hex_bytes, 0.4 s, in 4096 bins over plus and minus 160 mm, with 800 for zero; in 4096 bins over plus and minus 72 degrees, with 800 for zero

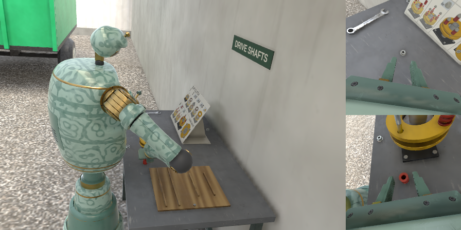R -64 843 1313, -19 70 68, 96 0 27, 44. L -120 777 1739, 47 71 52, 74 0 -67, 33. Base. Camera 890, 4 40 91, 100 -10 0

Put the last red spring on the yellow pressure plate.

7AD7F991180080080099C800800800800800800B39800800800
